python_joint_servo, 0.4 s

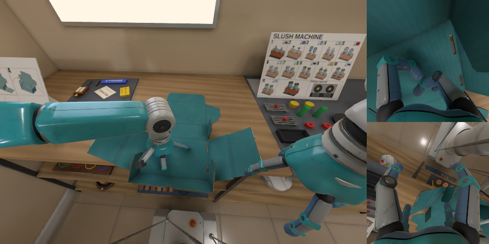R joints 38 45 -72 136 50 -98 22, 224 -185 971, -2 -5 -100, 34 94 -5, 119, tips 0 -67 124, 67 0 124, 0 65 127, -67 0 124. L joints 36 15 -70 76 39 -81 -4, 344 99 798, -3 10 -99, -34 93 10, 68, tips 0 -24 85, 19 0 91, 0 -105 99, -19 0 91. Torso joints 631. Base. Head 4 49. Camera 151 5 1222, 65 4 -76, 7 -100 0
right.servo_j([0.657, 0.789, -1.255, 2.369, 0.871, -1.713, 0.375])
right.gripper.move(0.119)
right.move_thumb(0.000, -0.067, 0.124)
right.move_index(0.067, 0.000, 0.124)
right.move_middle(0.000, 0.065, 0.127)
right.move_ring(-0.067, 0.000, 0.124)
left.servo_j([0.620, 0.266, -1.215, 1.318, 0.673, -1.417, -0.074])
left.gripper.move(0.068)
left.move_thumb(0.000, -0.024, 0.085)
left.move_index(0.019, 0.000, 0.091)
left.move_middle(0.000, -0.105, 0.099)
left.move_ring(-0.019, 0.000, 0.091)
torso.move(0.631)
base.move(0.000, 0.000, 0.000)
head.move(0.067, 0.858)

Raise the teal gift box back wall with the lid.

right.servo_j([0.791, 0.736, -1.256, 2.191, 0.986, -1.624, 0.020])
right.gripper.move(0.093)
right.move_thumb(0.000, -0.054, 0.124)
right.move_index(0.050, 0.000, 0.124)
right.move_middle(0.000, 0.051, 0.123)
right.move_ring(-0.050, 0.000, 0.124)
left.servo_j([0.637, 0.222, -1.233, 1.236, 0.679, -1.449, -0.081])
left.gripper.move(0.053)
left.move_thumb(0.000, -0.024, 0.086)
left.move_middle(0.000, -0.094, 0.111)
left.move_ring(-0.019, 0.000, 0.090)
head.move(0.069, 0.856)
